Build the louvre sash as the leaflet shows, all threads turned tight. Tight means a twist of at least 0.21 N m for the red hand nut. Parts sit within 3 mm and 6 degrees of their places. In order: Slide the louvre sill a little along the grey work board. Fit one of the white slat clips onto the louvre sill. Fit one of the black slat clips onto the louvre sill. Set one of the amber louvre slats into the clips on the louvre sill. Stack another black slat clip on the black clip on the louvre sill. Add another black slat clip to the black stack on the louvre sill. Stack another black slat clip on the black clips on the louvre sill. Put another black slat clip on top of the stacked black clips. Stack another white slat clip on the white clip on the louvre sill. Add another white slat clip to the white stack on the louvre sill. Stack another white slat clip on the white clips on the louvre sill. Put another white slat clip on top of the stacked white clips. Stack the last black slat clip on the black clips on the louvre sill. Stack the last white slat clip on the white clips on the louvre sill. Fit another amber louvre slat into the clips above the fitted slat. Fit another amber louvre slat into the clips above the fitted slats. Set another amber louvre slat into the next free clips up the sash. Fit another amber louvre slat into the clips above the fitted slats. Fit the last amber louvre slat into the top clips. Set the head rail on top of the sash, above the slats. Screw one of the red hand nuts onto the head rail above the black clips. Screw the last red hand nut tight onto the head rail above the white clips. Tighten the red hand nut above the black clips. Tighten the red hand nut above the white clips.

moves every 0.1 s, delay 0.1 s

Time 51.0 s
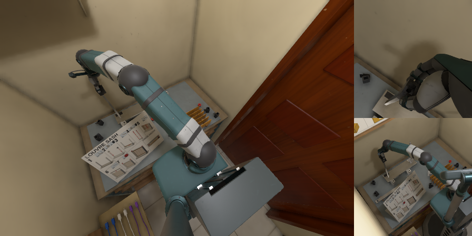C559 R376638382497596473445521581029t516525624i524569625m507568624e466566322

R503528499508502513500
R503529498508502513500
R503531499506502510500
R502538500504501506500t500511497
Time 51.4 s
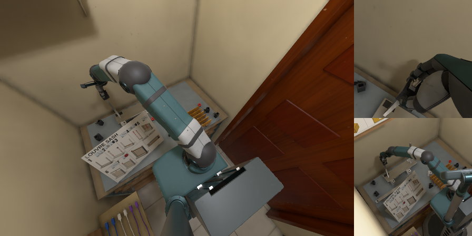C559 R376649382482597482446505584028t516525624i524568625m507568624e468562321

R501545500
R500549500
R500550501
R500550501
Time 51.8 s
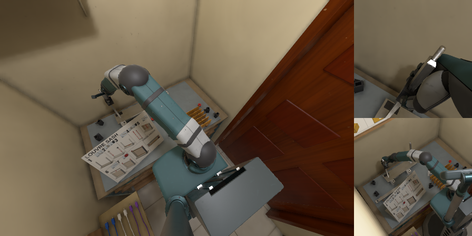C559 R376667382477596485446500584028t516526624i524569625m507568624e465568323

R501549501
R501549501500500500500
R501549501
R500548500
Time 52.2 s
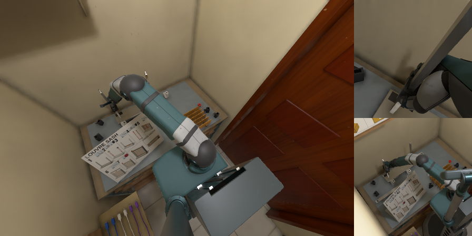C559 R376687382477596485446500584028t516526624i524569625m507568624e460580327

R500545500
R501535500t499510498
R501524501
R501516501
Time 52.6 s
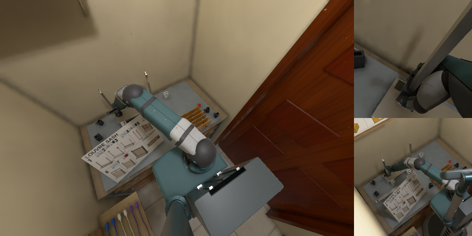C559 R376706382477596485446500584028t516526624i524569625m507568624e456593330

R501512500t500508499i500497500m500495499
R501508500t500503500i500499500m500498500
R500505500t500499500i500501500m500501500
Rt500497500i500503500m500503500
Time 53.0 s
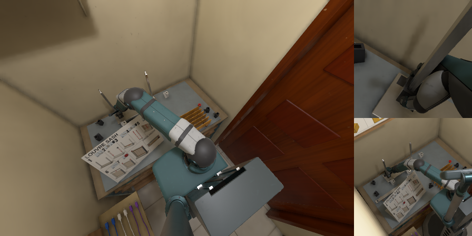C559 R376711382477596485446500584028t515525624i524569625m507568625e455598330

Rt500495500i500505500m500505500
Rt500490500i500510500m500510500
Ri500507500
Rt500494500i500505500
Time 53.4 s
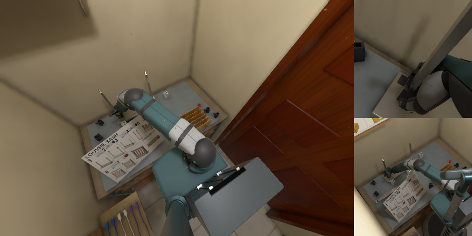C559 R376712382477596485446500584039t515520624i524574625m507574625e455599331

Rt500498500m500502501
R501497501
R505485503500501500500
R510473504
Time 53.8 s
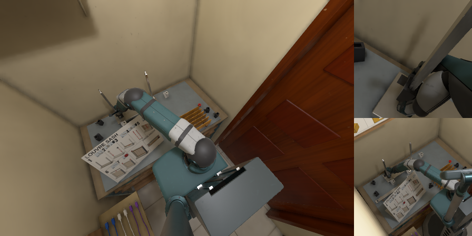C559 R376711382477596485446500584050t515514624i524579625m507580625e455598331

R523468504501500498500
R537470502501500495500
R551473502501499493500
R560476500501498492500t500507500i500494500m500494500
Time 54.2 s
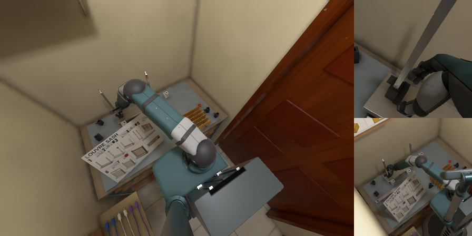C559 R385700384479597486447500585050t515514624i524579625m507580626e460585331

R566478500501498491500t500513500i500488500m500487500
R567479500501499491500i500488500m500487500
R568480500501499491500t500511500i500488500m500487500
R568482500501499491500t500503500i500495500m500494500
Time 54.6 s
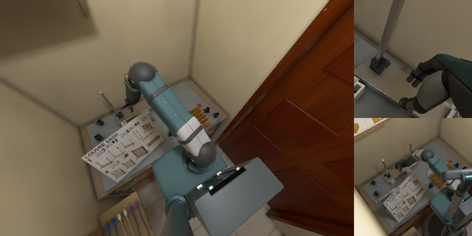C559 R411690384490599488445504584030t515524624i524569625m507569626e472567330

R569486500502498492500t500503500i500495500m500496500
R570491500503498492500i500499500
R572497499504498492500t500504499i500498500m499497499
R572501499505498493500t500503500m500499500
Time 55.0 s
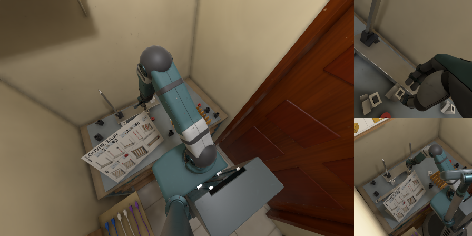C559 R439685383501600492444507583019t515529625i524563625m507562626e485555329

R572506500507499493500t500504499i500498499m500498499
R572510500508499493500t500501500i500499500m500501500
R571515499508499492500
R570517499509500492500
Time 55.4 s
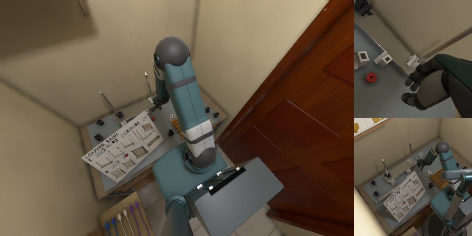C559 R468686383511599502444505582013t516533624i524561625m507560625e496551331

R570519499509500491500
R570521499509501490500
R567521499509502490500
R562520499508502490500
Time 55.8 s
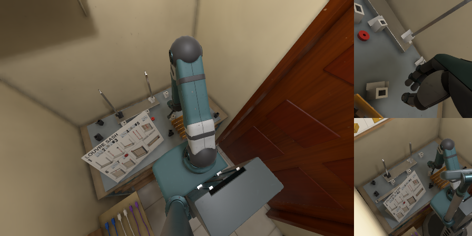C559 R496694383523596514444501583014t515532624i524561625m506562625e507555339

R551516499506502491500
R537512500504502493500
R521507500503501496500
hold
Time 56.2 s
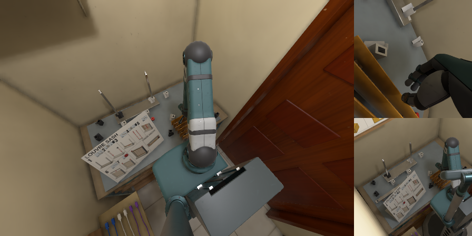C559 R516700382534592521446500584014t515532624i524561625m506562625e517562347

hold
hold
R498507503
R496515506499499500500
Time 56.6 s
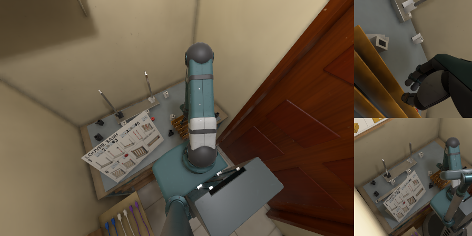C559 R518701383535591523447500585014t515532624i524561625m506562625e518563348

R495518506
R496517504
R498515502
R499514501
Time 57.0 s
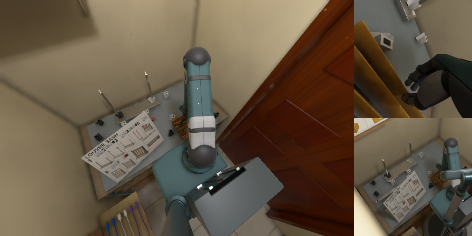C559 R517707384535591522446500584014t515532624i524561625m506562625e517569352

R499509500
hold
R500500500
Rt500504500i500495500m500495500
